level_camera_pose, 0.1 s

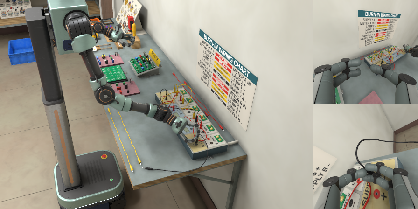R 211 1104 1228, 81 32 -48, -57 63 -53, 0, tips 0 -7 130, 12 7 131, -12 -1 129. L -146 874 1851, 91 33 -25, -26 0 -96, 18, tips 0 18 130, 12 -17 130, -12 -17 130. Base. Camera 1197, 0 59 81, 100 0 0
R553776557581532452443563447000t500500500i500500500m500500500 L463719713591533475474500404018t500500500i500500500m500500500 B500500500

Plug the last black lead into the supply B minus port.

R553777557581532452443563447000t500510493i500490494m500495497 L463719713591533475474500404019t500501499
